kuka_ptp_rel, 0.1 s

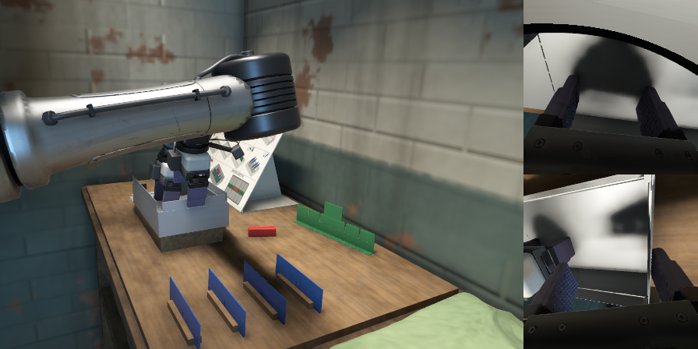R joints 100 28 -106 94 -82 62 90, 574 -69 941, 13 25 -96, -43 -86 -28, 89. L joints 75 10 -72 58 72 -103 18, 631 72 867, -14 7 -99, -45 -89 0, 70. Torso joints 255. Camera -37 -682 1203, 80 55 -26, 57 -82 3

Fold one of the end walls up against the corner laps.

R: PTP_REL {A1 1.15, A2 -5.07, A3 -1.76, A4 -4.34, A5 -0.66, A6 4.31, A7 0.56}
R: GRIP(64.0)
L: PTP_REL {A1 0.61, A2 1.44, A3 1.67, A4 -1.16, A5 0.92, A6 0.84, A7 -2.69}
L: GRIP(93.7)
